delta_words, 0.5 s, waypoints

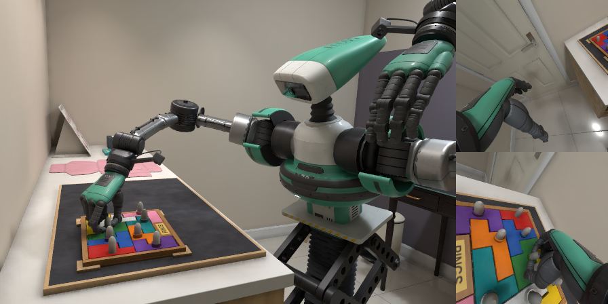R -271 321 752, 0 100 0, -36 0 -93, 8, tips 18 30 107, 18 62 108, 7 45 64, -10 42 57, -21 41 52. L 245 40 491, 0 100 0, 77 0 63, 96, tips 15 12 123, 21 -106 124, 4 -106 125, -13 -107 122, -28 -104 102. Base. Camera 348, 1 16 99, 100 -4 0

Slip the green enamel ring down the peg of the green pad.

R left 1 up 16 away 1 open 6t500496500i500504500m500500500r500500500l500500500 L right 0 B500500500
